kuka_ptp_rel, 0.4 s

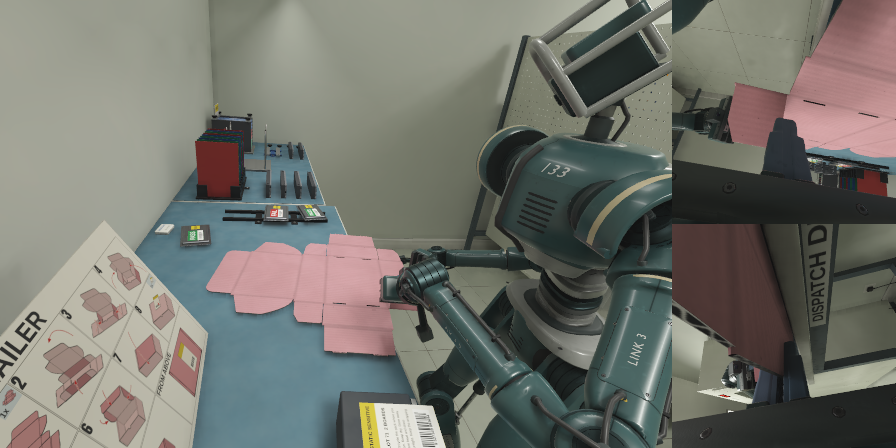R joints -37 -3 20 111 107 -68 -15, 288 -174 5, 69 72 1, 0 1 -100, 3. L joints 41 43 -63 123 74 -58 155, 338 11 73, 0 -71 -71, 100 1 0, 0. Torso joints 442. Base. Camera 520 658 532, -4 -91 -41, -100 0 9

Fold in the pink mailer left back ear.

R: PTP_REL {A1 0.19, A2 -0.15, A3 0.28, A4 -0.37, A5 1.59, A6 -0.77, A7 0.45}
R: GRIP(0.1)
L: PTP_REL {A1 4.69, A2 0.07, A3 4.89, A4 -16.36, A5 14.99, A6 -4.65, A7 -17.72}
